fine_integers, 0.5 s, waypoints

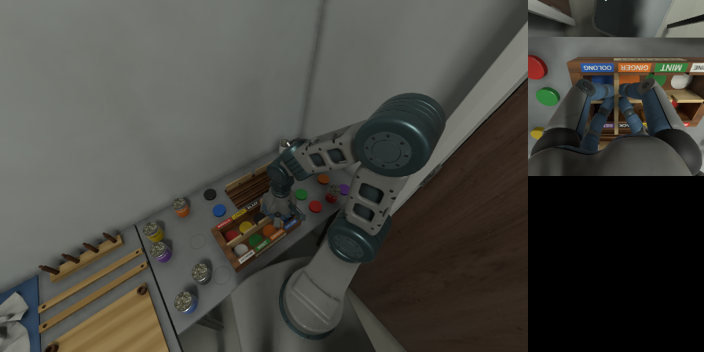R 343 -21 89, 0 1 -100, 44 90 1, 11, tips 0 -14 156, 16 0 156, 0 16 157, -14 0 157. Base. Camera 12 139 759, 61 -20 -77, -31 -95 0
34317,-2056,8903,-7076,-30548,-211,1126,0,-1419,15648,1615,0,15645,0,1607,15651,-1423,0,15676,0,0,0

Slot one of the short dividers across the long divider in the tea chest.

34317,-2056,5703,-7066,-30489,-189,35,0,-386,15109,91,0,14821,0,77,14828,120,0,14759,10,0,3
